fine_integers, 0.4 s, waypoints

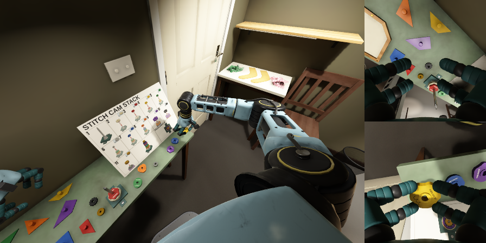R 486 -282 53, 1 0 -100, -20 98 0, 18, tips 19 -17 108, 19 17 108, -19 18 108, -19 -18 108. L 440 320 174, 0 0 -100, 85 -53 0, 36, tips 19 26 111, 19 -26 110, -19 -26 110, -19 26 111. Base. Camera 121 -41 612, 58 -35 -74, -52 -85 0
48576,-28183,5261,-3070,31181,45,1840,1861,-1746,10775,1857,1714,10769,-1857,1762,10788,-1857,-1781,10767,44044,31996,17363,27482,15167,22,3583,1856,2613,11051,1857,-2591,11020,-1857,-2583,11012,-1857,2626,11057,0,0,0

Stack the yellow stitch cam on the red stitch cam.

44453,-12999,10791,-10828,29494,55,344,1861,-770,10147,1857,322,9777,-1857,272,9730,-1857,-397,9857,44069,32003,17346,27477,15162,19,3565,1856,2587,10996,1857,-2549,11024,-1857,-2548,11015,-1857,2592,11062,19,-13,-4
